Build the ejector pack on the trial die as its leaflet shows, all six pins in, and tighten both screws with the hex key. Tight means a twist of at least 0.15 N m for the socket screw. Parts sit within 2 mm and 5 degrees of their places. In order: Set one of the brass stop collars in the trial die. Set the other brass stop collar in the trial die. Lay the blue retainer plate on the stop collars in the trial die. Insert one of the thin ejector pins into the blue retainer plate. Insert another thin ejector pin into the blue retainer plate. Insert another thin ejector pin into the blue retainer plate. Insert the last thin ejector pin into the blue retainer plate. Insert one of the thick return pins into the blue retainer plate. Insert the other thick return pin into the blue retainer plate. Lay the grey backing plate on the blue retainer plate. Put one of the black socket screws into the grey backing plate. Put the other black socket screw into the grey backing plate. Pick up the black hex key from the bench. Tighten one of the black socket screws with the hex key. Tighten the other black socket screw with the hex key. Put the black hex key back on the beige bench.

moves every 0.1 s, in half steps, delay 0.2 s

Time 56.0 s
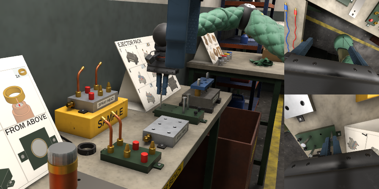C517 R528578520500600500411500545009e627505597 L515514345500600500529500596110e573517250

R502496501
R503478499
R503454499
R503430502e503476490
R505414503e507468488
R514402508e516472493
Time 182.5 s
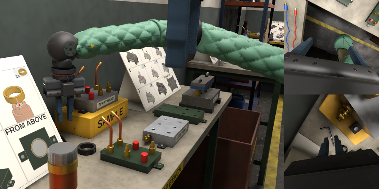C517 R450581461499600500587501549018e554519535 L515514345500600500529500596110e573517250

R563430458
R572438451
R580450449e512466495
R586458451499500497540e514468499
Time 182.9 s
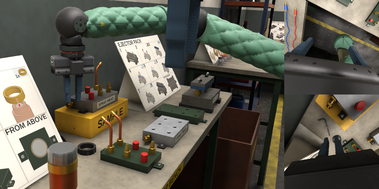C517 R459566456499600500587501549018e558510537 L515514345500600500529500596110e573517250

R590468453499500497540
R587474458500500500540
R571478465500500500536
R550484478
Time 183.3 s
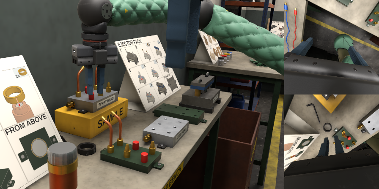C517 R476557446500600500587500549024e563501539 L515514345500600500529500596110e573517250

R525492489
hold
hold
hold
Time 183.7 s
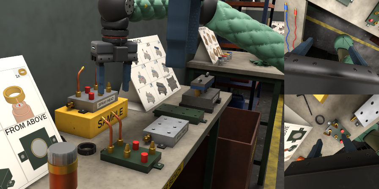C517 R487554440499600500587500549060e566497540 L515514345500600500529500596110e573517250

hold
hold
R503496502
hold
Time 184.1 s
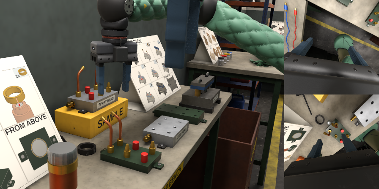C517 R487554440500600500587500549060e566498540 L515515345500600500529500596110e573517250

hold
hold
hold
hold
